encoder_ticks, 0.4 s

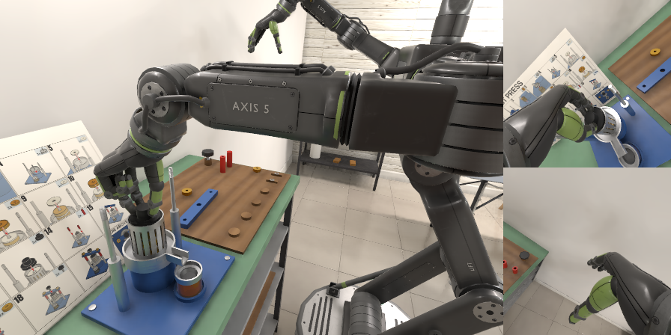R joints 118 43 -85 87 -96 89 -137, 547 -220 415, 0 0 -100, 100 0 0, 96, tips 15 -12 123, 21 106 124, 4 106 125, -13 107 122, -28 104 102. L joints 100 83 -101 84 94 -53 -5, 495 524 168, -1 0 -100, -100 9 1, 21, tips 15 -26 125, 24 -63 126, 6 -62 126, -10 -43 56, -22 -42 51. Torso joints 455. Base. Camera 193 816 416, 32 -85 -41, -93 -37 4
3394,2541,1084,3035,953,3060,491,96,15,-12,123,21,106,124,4,106,125,-13,107,122,-28,104,102,3190,2989,894,3002,3120,1449,1990,21,15,-26,125,24,-63,126,6,-62,126,-10,-43,56,-22,-42,51,455,0,0,2048

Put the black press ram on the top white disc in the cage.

3394,2541,1084,3035,953,3060,491,96,15,-12,123,21,106,124,4,106,125,-13,107,122,-28,104,102,3190,2989,894,3002,3120,1449,1990,38,15,-20,125,23,-74,126,6,-74,126,-10,-41,61,-21,-39,55,455,0,0,2048
